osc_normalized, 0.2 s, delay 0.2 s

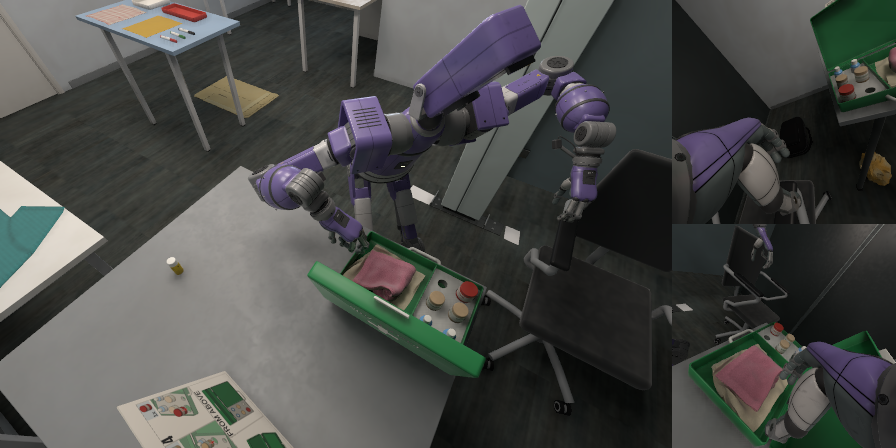R 339 -302 944, 0 0 -100, 59 81 0, 59, tips 15 10 124, 23 83 125, 6 84 125, -10 41 66. L 384 363 948, 0 0 -100, -94 34 0, 51, tips 15 -14 124, 24 -80 125, 7 -80 125, -10 -40 66. Base. Camera 788 -461 1648, -59 17 -79, 26 97 1

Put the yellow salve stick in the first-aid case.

[0.000, 0.000, 0.000, 0.000, 0.000, 0.000, -0.24, 0.000, 0.000, 0.000, 0.000, 0.000, 0.000, 0.000, 0.000, 0.000, 0.000, 0.000, 0.000, 0.000, 0.000, 0.000, 0.000, 0.000, 0.000, -0.07, 0.000, 0.000, 0.000, 0.000, 0.000, 0.000, 0.000, 0.000, 0.000, 0.000, 0.000, 0.000, -0.033, -0.102, -0.066]
